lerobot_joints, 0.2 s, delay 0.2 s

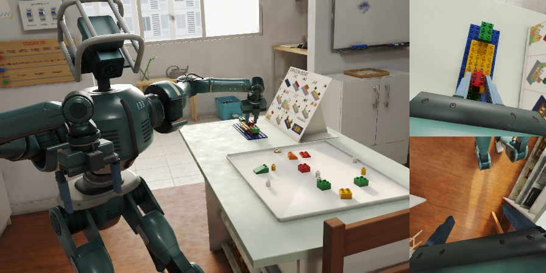R joints 122 62 -98 124 -66 98 -117, 343 -237 182, 0 0 -100, 0 100 0, 110. L joints 87 131 -92 85 -115 92 102, -23 758 61, -39 25 -89, 54 84 0, 30. Torso joints 261. Base. Camera 1091 -579 558, -70 65 -31, 69 72 -7
{"right_j1.pos": 121.7, "right_j2.pos": 61.6, "right_j3.pos": -98.2, "right_j4.pos": 124.0, "right_j5.pos": -66.4, "right_j6.pos": 98.0, "right_j7.pos": -117.0, "right_grip.pos": 100, "left_j1.pos": 86.6, "left_j2.pos": 130.6, "left_j3.pos": -91.9, "left_j4.pos": 85.0, "left_j5.pos": -114.5, "left_j6.pos": 91.7, "left_j7.pos": 102.2, "left_grip.pos": 28, "t1.pos": 260.8, "forward.pos": 0.0, "left.pos": 0.0, "turn_left.pos": 0.0}

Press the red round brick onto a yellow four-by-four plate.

{"right_j1.pos": 121.7, "right_j2.pos": 61.6, "right_j3.pos": -98.2, "right_j4.pos": 124.0, "right_j5.pos": -66.5, "right_j6.pos": 98.0, "right_j7.pos": -117.0, "right_grip.pos": 100, "left_j1.pos": 86.7, "left_j2.pos": 130.5, "left_j3.pos": -92.3, "left_j4.pos": 85.0, "left_j5.pos": -114.5, "left_j6.pos": 91.5, "left_j7.pos": 102.4, "left_grip.pos": 0, "t1.pos": 260.8, "forward.pos": -0.1, "left.pos": -0.1, "turn_left.pos": 0.0}
